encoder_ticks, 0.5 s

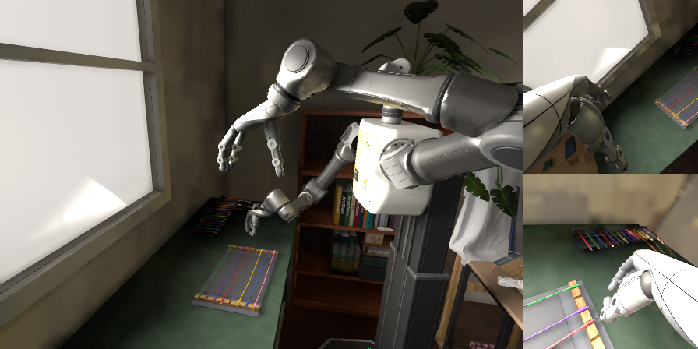R joints 19 33 -55 117 -6 -106 124, 532 -214 73, 25 13 -96, 47 -88 1, 4, tips 17 36 123, 18 66 124, 7 47 80, -11 43 72. L joints 55 112 -26 130 109 -65 27, 482 381 548, 0 0 -100, -94 34 0, 104, tips 9 10 133, 25 -112 135, 6 -113 135, -11 -113 131. Torso joints 828. Base. Camera 451 1007 718, 2 -96 -29, -100 -3 2
2260,2427,1427,3375,1978,844,3459,4,17,36,123,18,66,124,7,47,80,-11,43,72,2679,3319,1749,3531,3284,1310,2354,104,9,10,133,25,-112,135,6,-113,135,-11,-113,131,828,0,0,2048

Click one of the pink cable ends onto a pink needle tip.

2319,2347,1287,3369,1946,908,3388,4,17,36,123,18,65,124,7,47,80,-11,43,71,2679,3319,1750,3531,3284,1309,2354,104,9,10,133,25,-112,135,6,-113,135,-11,-113,131,828,0,0,2048
